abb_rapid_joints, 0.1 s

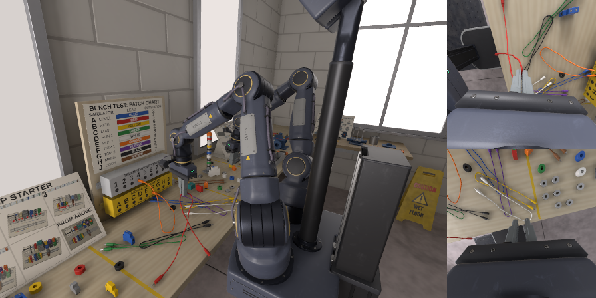R joints 4 9 -5 117 -28 44 19, 404 -300 261, 17 -3 -99, -18 -98 0, 14. L joints -65 50 -58 100 26 57 79, 434 51 244, 0 0 -100, 98 -21 0, 3. Torso joints 583. Base. Camera -71 631 679, 47 -82 -32, -86 -51 4
T_ROB_R: MoveAbsJ [3.6,9.3,-4.7,116.5,-27.8,44.3,18.8], vmax, fine, tool0;
T_ROB_R: g_MoveTo 13.8;
T_ROB_L: MoveAbsJ [-64.7,50.1,-57.8,100.5,26.0,56.7,78.6], vmax, fine, tool0;
T_ROB_L: g_MoveTo 2.5;
Set_torso [583.2];
Set_base [0.0,0.0,0.0];

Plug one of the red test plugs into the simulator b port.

T_ROB_R: MoveAbsJ [3.7,9.2,-4.7,116.6,-27.7,44.0,18.5], vmax, fine, tool0;
T_ROB_L: MoveAbsJ [-63.4,46.7,-61.0,98.4,23.0,60.9,77.9], vmax, fine, tool0;
T_ROB_L: g_MoveTo 0.0;
Set_base [0.2,-0.1,0.0];
